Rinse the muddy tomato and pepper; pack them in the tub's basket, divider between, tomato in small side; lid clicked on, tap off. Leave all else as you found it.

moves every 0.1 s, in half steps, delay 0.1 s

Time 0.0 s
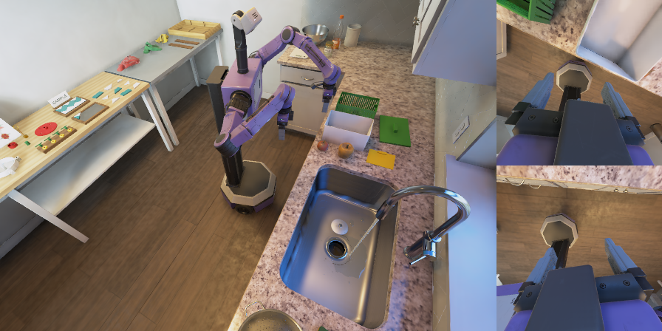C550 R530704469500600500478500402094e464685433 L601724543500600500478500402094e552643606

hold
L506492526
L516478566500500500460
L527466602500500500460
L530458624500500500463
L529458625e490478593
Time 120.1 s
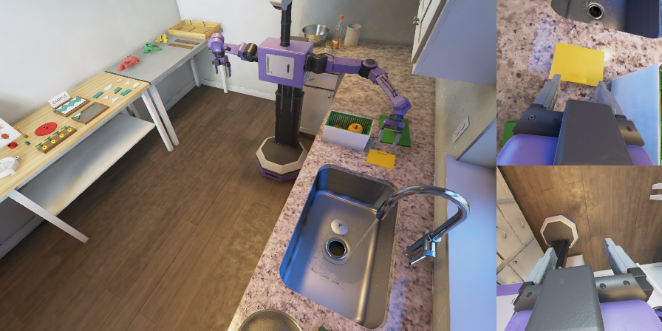C550 R443704621500600500412500547094e426686695 L676749478470575442411500546070e672693591

L488552474
L490538483
L494524490
hold
L501504498
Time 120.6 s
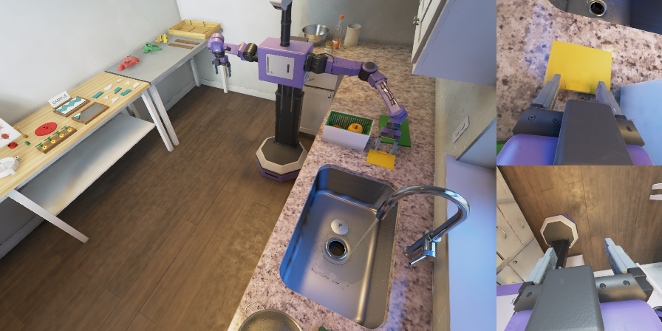C550 R443704621500600500412500547094e426686695 L675758474470575442411500546070e669694584

hold
L498500499500500500460
L498500499500500500460
L500500500500500500460
L500500500500500500490
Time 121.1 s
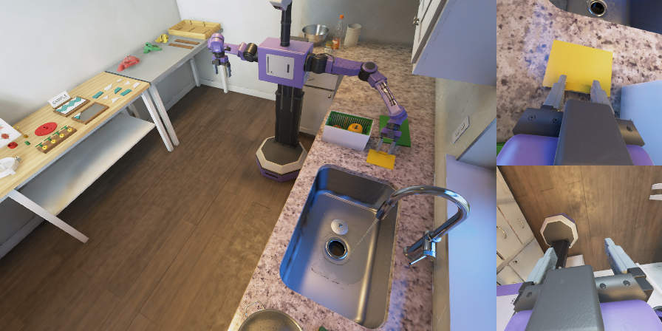C550 R443704621500600500412500547094e426685695 L674758473470575442411500546049e669694583

L500500500500500500490
L500500500500500500490
hold
hold
hold
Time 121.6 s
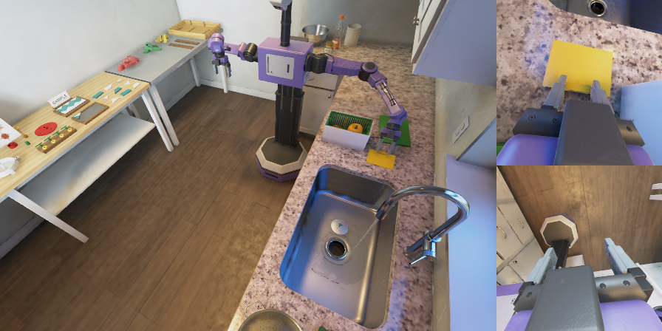C550 R443704621500600500412500547094e426685695 L674758473470575442411500546049e669694583

hold
hold
hold
hold
hold
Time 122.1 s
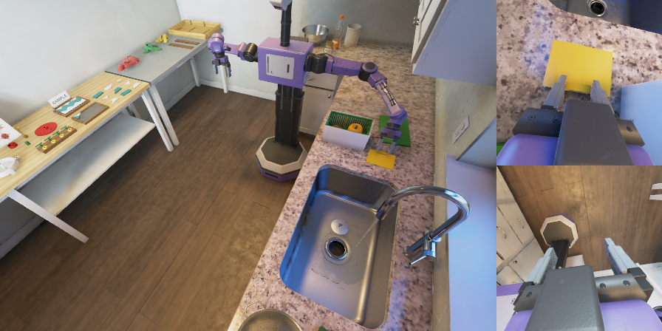C550 R443704621500600500412500547094e426685695 L674758473470575442411500546049e669694583

hold
hold
hold
hold
hold
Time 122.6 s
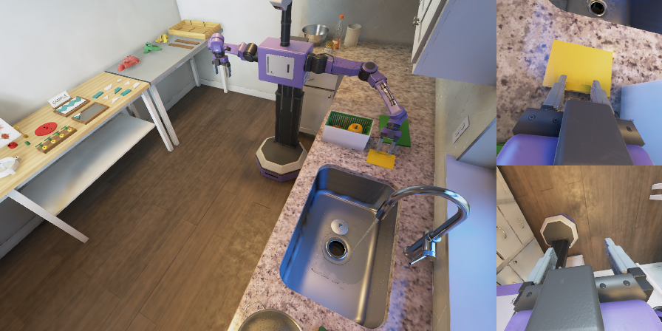C550 R443704621500600500412500547094e426685695 L674758473470575442411500546049e669694583

hold
hold
hold
hold
hold
